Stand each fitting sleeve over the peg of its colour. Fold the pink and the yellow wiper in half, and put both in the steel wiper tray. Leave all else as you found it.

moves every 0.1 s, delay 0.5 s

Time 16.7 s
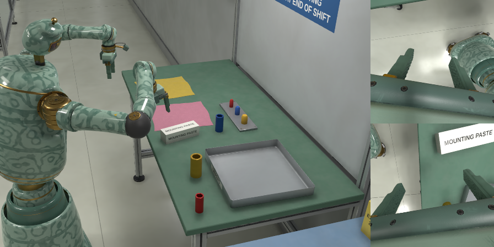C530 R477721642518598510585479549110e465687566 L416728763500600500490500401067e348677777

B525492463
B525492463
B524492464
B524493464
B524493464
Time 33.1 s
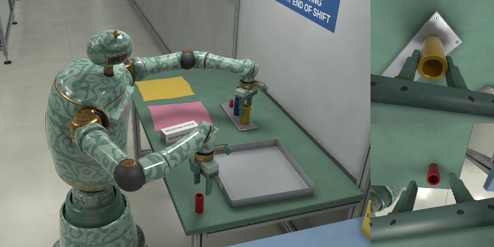C530 R520737550500600500554500416059e465688502 L574746701500600500433500426046e505689725

R497528499 L499498500
R499525501 L499488501
R500518501500500500466 L499474500500501500490
R499508500 L496462498500502499500
L492459496500504499500
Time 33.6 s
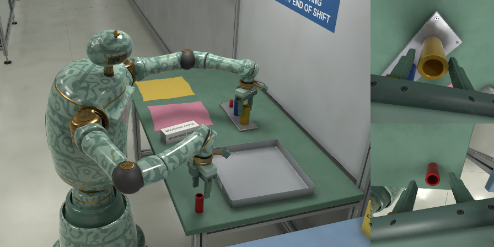C530 R518743548500600500554500416059e463692501 L574746701500600500433500426062e505689724

L484472492501510498500
R500498500 L477487487501515497500
L474494485501518497500
L473495484501519496500
L472495483501519496500
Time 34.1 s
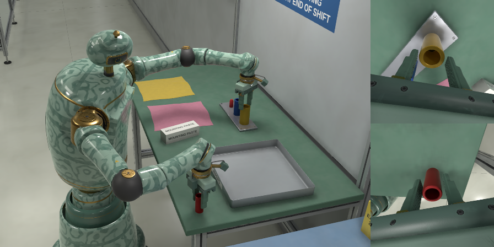C530 R518753548500600500554500416029e463696501 L573734700501600500431501427052e504683726

L472495483501519497500
L472495483501519497500
L472496483502519496500
L472496483502519496500
L473495483501519497500
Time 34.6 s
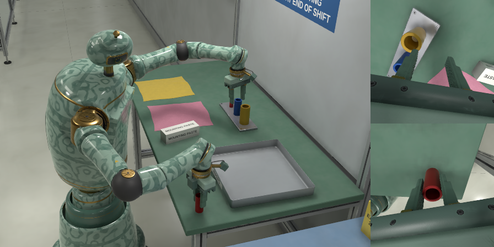C530 R518753548500600500554500416029e463696501 L561727692508600501413508451052e498682735

L472495483501519497500
L473495484501518497500
L478496486501515497500
L484497490500511498500
L491499495500506499500
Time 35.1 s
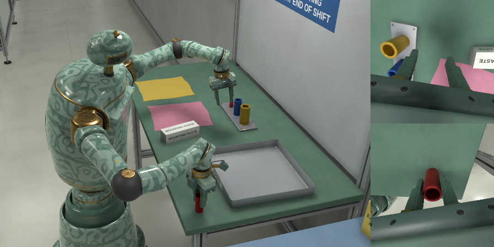C530 R518753548500600500554500416029e463696501 L546725683516599501402516485052e494682740

hold
hold
hold
R500488500500500500504
R502476498 L499499500
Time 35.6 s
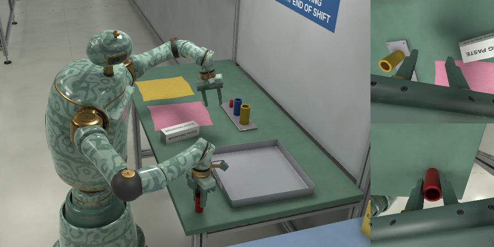C530 R518753548500600500554500416029e463696501 L535723675521598497403521512052e492681741

R510467492500501500500
R520464485500502500500
R530468479500502500500
R536474474499502500500
R538478472499502499500
